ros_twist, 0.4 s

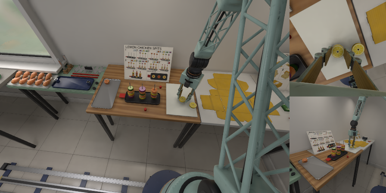R 658 -19 58, 0 0 -100, -53 -85 0, 50. Camera 55 218 786, 62 7 -78, 11 -99 0

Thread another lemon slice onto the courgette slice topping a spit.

twist: {linear: {x: 0.001, y: 0.095, z: 0.204}, angular: {x: 0.00, y: 0.00, z: 0.00}}
gripper: {position: 0.047}
